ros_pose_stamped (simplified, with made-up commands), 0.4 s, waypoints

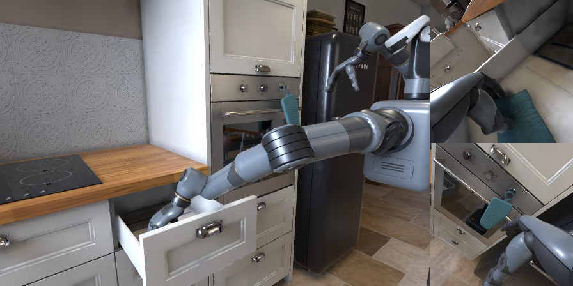R 343 -130 1216, 0 0 -100, 100 0 0, 96, tips 17 -13 122, 29 106 123, 6 107 125, -18 107 121. L 493 647 735, 5 -7 -100, -16 -99 6, 50, tips 17 -13 124, 27 -80 125, 6 -80 125, -16 -80 121. Camera -194 946 1201, 79 -58 -19, -60 -80 -1
right_pose: {position: {x: 0.3433, y: -0.1305, z: 1.2162}, orientation: {x: -0.707, y: -0.707, z: 0.000, w: 0.000}}
right_gripper: {position: 0.0960}
right_thumb: {thumb_x: 0.0168, thumb_y: -0.0127, thumb_z: 0.1219}
right_index: {index_x: 0.0291, index_y: 0.1060, index_z: 0.1235}
right_middle: {middle_x: 0.0056, middle_y: 0.1070, middle_z: 0.1246}
right_ring: {ring_x: -0.0180, ring_y: 0.1068, ring_z: 0.1211}
left_pose: {position: {x: 0.4929, y: 0.6468, z: 0.7354}, orientation: {x: 0.996, y: -0.079, z: 0.029, w: 0.031}}
left_gripper: {position: 0.0504}
left_thumb: {thumb_x: 0.0167, thumb_y: -0.0132, thumb_z: 0.1239}
left_index: {index_x: 0.0266, index_y: -0.0802, index_z: 0.1247}
left_middle: {middle_x: 0.0056, middle_y: -0.0800, middle_z: 0.1245}
left_ring: {ring_x: -0.0155, ring_y: -0.0799, ring_z: 0.1214}

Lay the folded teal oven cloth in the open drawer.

right_pose: {position: {x: 0.3432, y: -0.1308, z: 1.2162}, orientation: {x: -0.707, y: -0.707, z: 0.000, w: 0.000}}
left_pose: {position: {x: 0.4863, y: 0.6109, z: 0.8735}, orientation: {x: 0.996, y: -0.082, z: 0.026, w: 0.031}}
left_gripper: {position: 0.0511}
left_thumb: {thumb_x: 0.0168, thumb_y: -0.0129, thumb_z: 0.1235}
left_index: {index_x: 0.0264, index_y: -0.0808, index_z: 0.1244}
left_middle: {middle_x: 0.0056, middle_y: -0.0794, middle_z: 0.1243}
left_ring: {ring_x: -0.0159, ring_y: -0.0799, ring_z: 0.1213}
